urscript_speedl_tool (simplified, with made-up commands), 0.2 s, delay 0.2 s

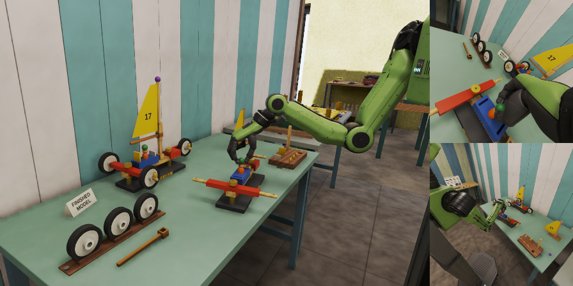R 105 350 910, 0 100 0, -100 0 -5, 15, tips 16 33 123, 23 63 125, 6 64 125, -10 43 56. Base. Camera 493, 1 31 95, 100 -3 0

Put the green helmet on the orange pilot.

speedl(in_tool([0.000, 0.000, 0.000, 0.00, 0.00, 0.00]), a=5)
rq_move(192)
set_thumb([0.000, -0.016, 0.001])
set_index([0.000, 0.019, 0.000])
set_middle([0.000, 0.015, 0.001])
set_ring([0.000, 0.000, 0.000])
set_base([0.000, 0.000, 0.00])
